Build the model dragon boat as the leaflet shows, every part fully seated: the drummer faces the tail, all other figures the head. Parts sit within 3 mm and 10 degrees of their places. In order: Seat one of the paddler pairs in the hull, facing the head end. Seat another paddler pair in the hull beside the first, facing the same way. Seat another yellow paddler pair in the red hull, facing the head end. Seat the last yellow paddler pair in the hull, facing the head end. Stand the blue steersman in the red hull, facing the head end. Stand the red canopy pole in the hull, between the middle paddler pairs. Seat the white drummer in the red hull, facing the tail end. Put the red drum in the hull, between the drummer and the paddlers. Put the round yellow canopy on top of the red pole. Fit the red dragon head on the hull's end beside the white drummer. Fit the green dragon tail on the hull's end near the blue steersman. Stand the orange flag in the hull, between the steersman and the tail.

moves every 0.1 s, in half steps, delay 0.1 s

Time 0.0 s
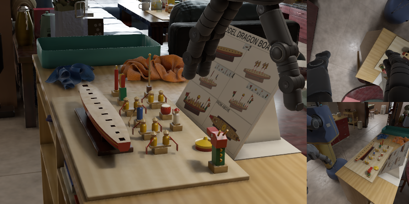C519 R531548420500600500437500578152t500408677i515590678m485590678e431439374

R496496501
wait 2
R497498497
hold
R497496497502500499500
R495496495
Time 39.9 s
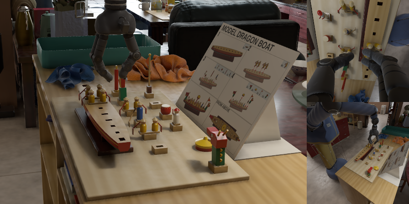C519 R475590585500600501402500479021t500478676i515521678m485521678e477473479

R516498519502580501500
R518498517502580501500e501512513
R516498519501580502500e493496517
R515494521501580502500e500510516
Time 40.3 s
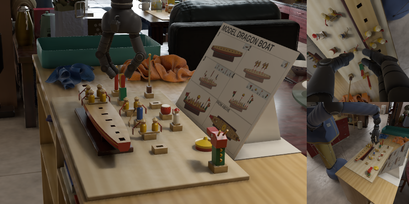C519 R479591589499600502407499538021t500478676i515521678m485521678e477475481

R514498518499580502500e507526512
R516500517499578502500e502514515
R514510518501570502500e497506518
R510526515502560501500e504522516
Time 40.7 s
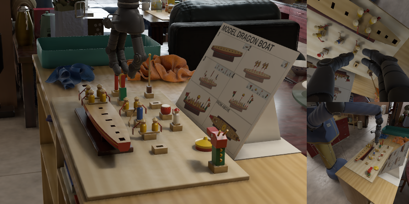C519 R483591593498600503444496582021t500478676i515521678m485521678e477477484

R506548510500544500500e511542513
R505560505500526500500e513548512
R501556502500512500500e512544509
R498536499e507526504
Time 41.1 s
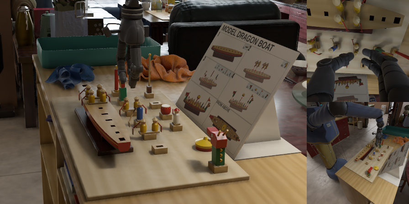C519 R485602595499600504469496595021t500478676i515521678m485521678e479485487

R496514499e504514501
hold
hold
hold
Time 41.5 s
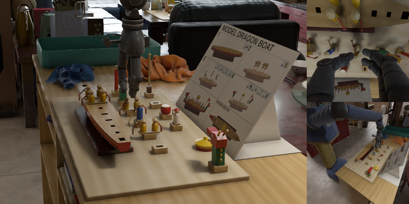C519 R485605595499600504469496595021t500478676i515521678m485521678e479487487

hold
R498504501i500499499
R496514499t500503499i500496499m500498500
R496532499502500499500t500501500i500499500m500499500
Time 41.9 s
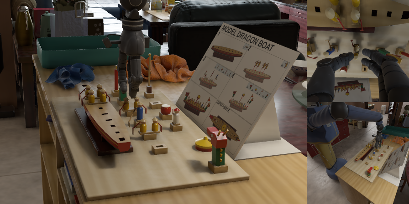C519 R485607595499600504469496595020t500478676i515520678m485521678e479488487

R498542499t500504499i500497499m500497499
R498536499t500508497i500494498m500494498
R498522499t500499501i500501501m500500501
R496506501
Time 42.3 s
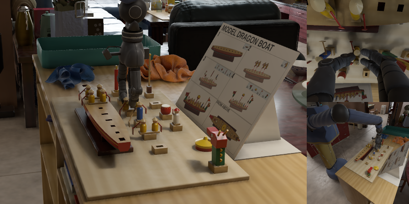C519 R485615595499600505469495595011t500484674i515516677m485517677e481493487

hold
Ri500502500
R498498499
hold
hold
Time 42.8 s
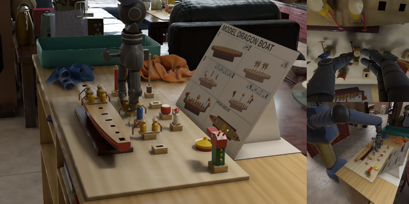C519 R485615595499600505469495595018t500479677i515520678m485520678e481493487

Rt500505500i500495500m500494500
hold
Rt500505500m500494500
Rt500505500i500495500m500494500
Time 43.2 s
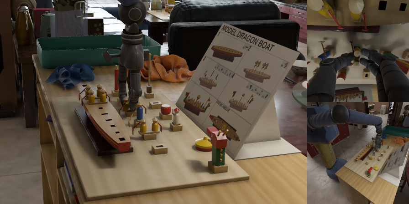C519 R485615595499600505469495595009t500484677i515516678m485514678e481493487

Rt500505500i500495500m500494500
Rt500500499i500499500m500497500
Rt500505497i500497498m500496497
Rt500510495i500493497m500492496
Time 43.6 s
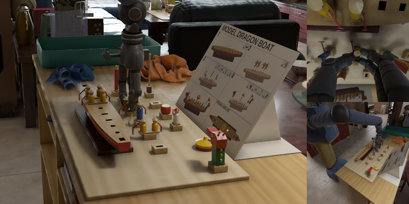C519 R485615595499600505469495595005t500485676i515514678m485511679e481493487

Rt500514494i500490496m500490495
hold
R498492501
R498486501
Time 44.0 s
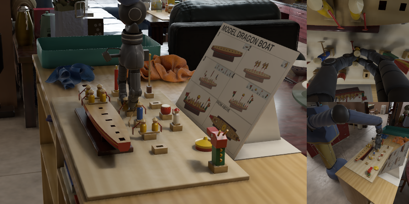C519 R485615595499600505469495595002t500487675i515513678m485511678e481493487

R498468499e496484501
R496442499e493468496
R495416496500492500500e490456491
R494402492498482499500e485444488
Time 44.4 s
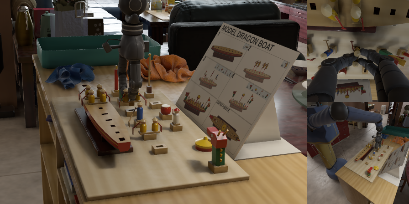C519 R485604595499600505467495594002t500488675i515513678m485511678e480486485

R492408483499464498500
R488426474499444498500
R486452467499430498500
R485474463499422498500e489462478
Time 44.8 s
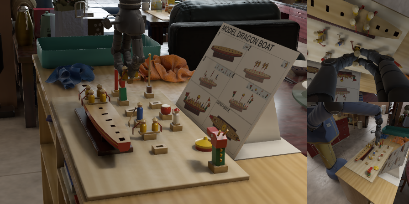C519 R483588589499600505435496576002t500488675i515513678m485511678e477474479

R486492461497416497500e491466481
R483496462497414497500e490470483
R481498462499416498500e493476481
R484496460498416499500e491476479
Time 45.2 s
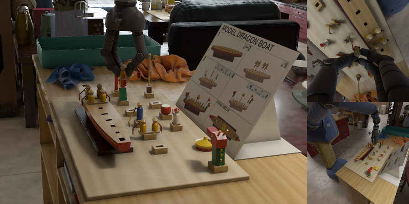C519 R480588581500600502403499523002t500488675i515513678m485511678e474466474

R484494460498416499500
R484498460498416499500e505502474
R484498460498416499500e510508472
R486500461498416499500
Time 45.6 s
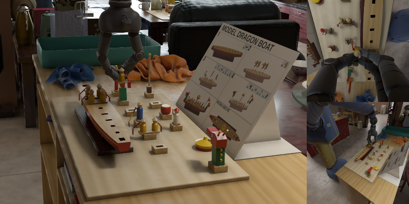C519 R478588572500600501408500462002t500488675i515513678m485511678e474464468

R483496462498414499500
R481496462498414499500e508508471
R481496462498416499500e508510471
R486500459496416501500t500511496i500490496
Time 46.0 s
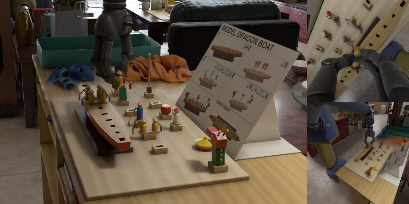C519 R475588563500600499448500414002t500488675i515513678m485511678e475463461

R486496461498416501500
R481496462498416501500e501498473
R485498465498422501500e510516472
R488506468497432503500
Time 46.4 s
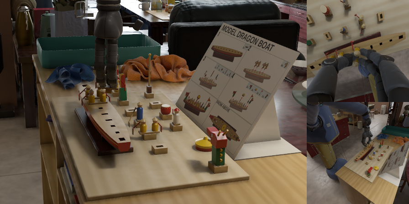C519 R472588555501600497507497400002t500488676i515513678m485511678e474462455

R490520476497448503500
R492538485498466501500
R493544494498482499500
R497534497500494500500
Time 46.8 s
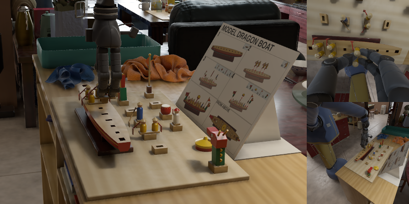C519 R471595551501600496534496406002t500488676i515513678m485511678e476465455

R496518499
hold
hold
hold
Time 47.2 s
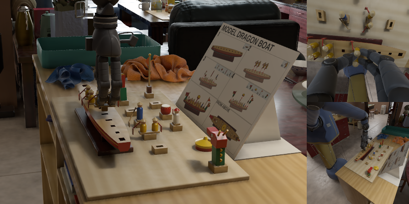C519 R471598551500600496535496406002t500488676i515513678m485511678e477466455

hold
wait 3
R498498499501498498500
R498500499501494496500e508514494
R496502499503490497500e511524489
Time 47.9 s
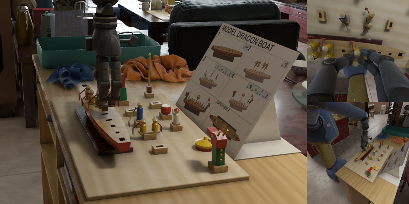C519 R471598551502600497536496407002t500488676i515513678m485511678e477467455

R496502499503490497500e512526485
R498502501
R498504501
R496508501500498500500
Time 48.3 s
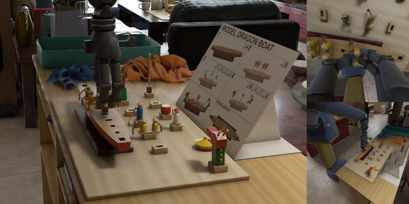C519 R471599551503600498540497409002t500488676i515513678m485511678e479470453

R496508501
R498508499i500489495
R498508499
R498508499
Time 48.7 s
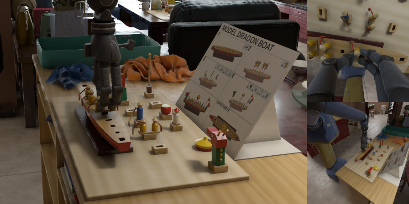C519 R471602551503600498541497409002t500488676i515513677m485511678e479472454

R498506501
R496506501
R496508499
R498506499
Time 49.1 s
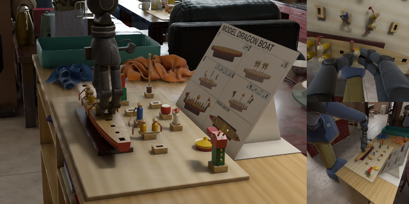C519 R471604551503600498541497409001t500488676i515513677m485511678e480473454

R498496499
hold
R498498501
hold
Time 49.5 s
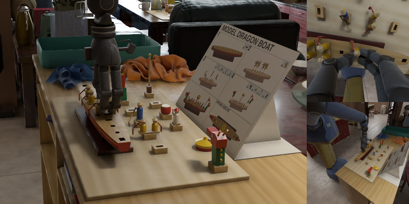C519 R471603551503600498541497409001t500488676i515513677m485510678e480473454

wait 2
Rt500506497i500493497m500495498
R498496501t500501500i500499500m500499500
Rt500499500i500501500m500501500
Rt500498500i500502500m500503500
Rt500496500i500503500m500504500
Ri500503500
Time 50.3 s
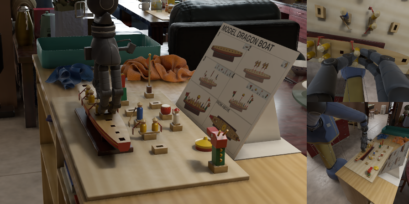C519 R471603551503600498541497409006t500486676i515515678m485513678e480473454

R496496499t500497500
Rt500499500i500500499
Rt500496500i500502500m500505500
R498488501t500495500i500504500m500506500
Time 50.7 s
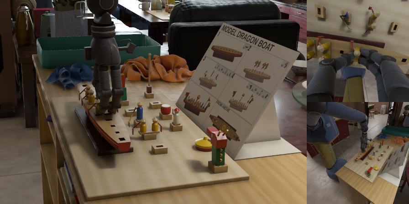C519 R471603551503600498541497409011t500482676i515517677m485515678e480473454

R498478501i500504501
R498456501m500503500
R500440500
R509444498500502500500i500501500
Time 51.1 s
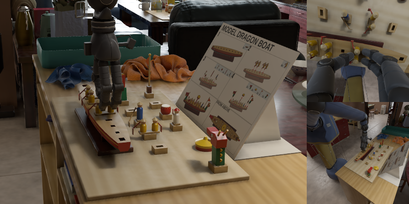C519 R471597551503600498541497409021t500477676i515521678m485521678e478469452

R521462500
R544482500498506499500e499496498
R563494499498508501500e501502502
R577498498498510501500
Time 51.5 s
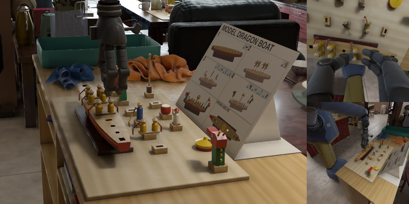C519 R478590551503600498538497408021t500477676i515521678m485521678e477467450

R584502498498510499500
R576516496498508499500
R561534498498508499500
R540554499
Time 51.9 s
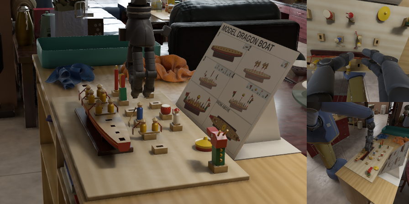C519 R495593551501600496532496405021t500477676i515522678m485521678e479471452

R521562500
R506548500e509528511
R498526499
hold
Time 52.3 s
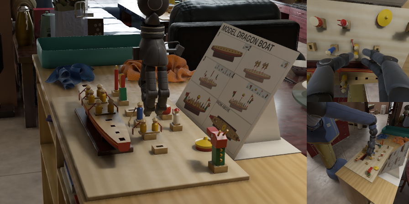C519 R500605550501600496531495405021t500477676i515522678m485521678e481477454

R496500501
hold
R498498499500502500500
hold
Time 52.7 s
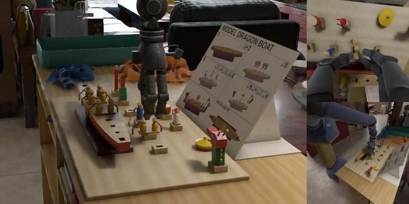C519 R500605551501600496531496405021t500477676i515522678m485521678e481477454

hold
R496496501
hold
hold
R498504499t500503499i500497499m500497499
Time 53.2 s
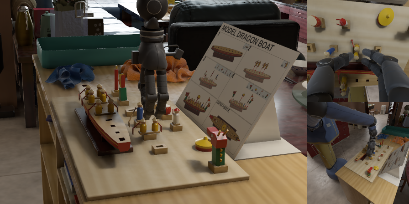C519 R500605551501600496530496405021t500477676i515522678m485521678e481477454

R496514499t500499500i500499500m500499500
R496530499501498498500t500504499i500497499m500496499
R496542499t500509497i500493498m500493498e516544502
R496536499t500513496i500491497m500491497e517548498
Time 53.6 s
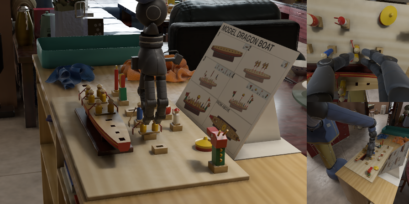C519 R500612550502600496531495405013t500482675i515518677m485517677e483481455

R498522499t500497501i500502501m500503501e513540497
Rt500492503
Rt500490504i500507503
R496498501t500496502i500503501
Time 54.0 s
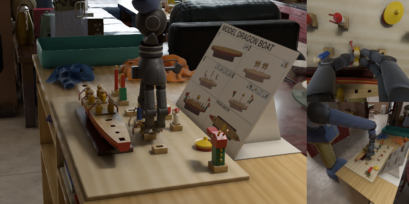C519 R500615550502600496531496405018t500479676i515519678m485519678e484486454

Ri500501500
Rt500505500i500495500m500497501
Rt500506499m500496500
Rt500506500i500495500m500495500
Rt500506500i500494500m500494500
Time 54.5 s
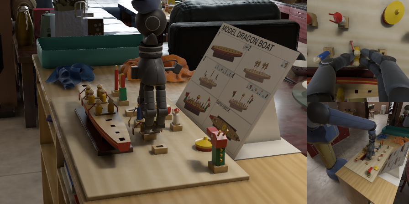C519 R500615550502600496531496405012t500482677i515516678m485517678e484486454

Rt500505500i500495500m500495500
Rt500501500i500494500m500495500
Rt500504498i500497498m500497498
Rt500509496i500494497m500494497
